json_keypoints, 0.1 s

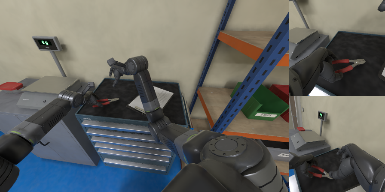R 599 -243 208, 38 35 -86, 92 -23 31, 45, tips 15 5 125, 15 88 126, 6 43 74, -10 40 66, -22 39 60. L 647 -149 55, -3 -52 -85, -99 11 -3, 30, tips 14 -16 124, 16 -78 125, 6 -43 65, -9 -41 58, -21 -41 53. Camera 63 -55 524, 61 -48 -63, -61 -79 0
{"right": {"points": [553.6, -284.8, 310.6, 569.0, -235.1, 197.7, 629.0, -250.1, 218.0], "thumb": [15.1, 5.4, 124.6], "index": [15.3, 87.6, 125.9], "middle": [5.9, 43.4, 74.3], "ring": [-10.0, 40.2, 66.0], "little": [-21.7, 39.5, 59.5]}, "left": {"points": [650.4, -86.0, 157.4, 622.0, -145.9, 54.3, 671.6, -151.2, 55.8], "thumb": [13.9, -15.7, 124.3], "index": [15.6, -77.7, 125.4], "middle": [6.0, -43.5, 65.3], "ring": [-9.5, -40.8, 57.9], "little": [-21.4, -40.7, 52.7]}}

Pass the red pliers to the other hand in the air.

{"right": {"points": [551.0, -287.7, 303.2, 567.4, -229.5, 194.6, 626.8, -249.3, 212.4], "index": [15.3, 87.8, 125.9], "middle": [5.9, 43.5, 74.7], "ring": [-10.0, 40.3, 65.9], "little": [-21.5, 39.5, 59.6]}, "left": {"points": [644.9, -86.0, 206.2, 625.7, -150.4, 105.2, 659.7, -157.7, 109.5], "thumb": [18.0, -45.7, 117.3], "index": [18.6, -48.8, 117.4], "middle": [6.0, -44.5, 63.5], "ring": [-10.0, -41.3, 56.8], "little": [-21.2, -41.0, 52.0]}}
